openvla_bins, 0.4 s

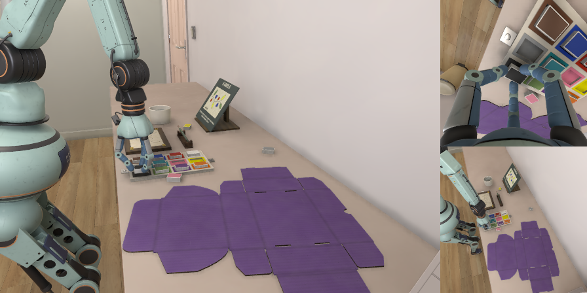R -226 52 953, 1 94 35, 95 -12 30, 27, tips 0 -20 146, 18 11 147, -20 12 147. Base. Camera 418, 0 -94 -35

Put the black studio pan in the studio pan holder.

128 134 130 128 124 126 22 128 128 128 128 128 128 128 128 128 128 128 128
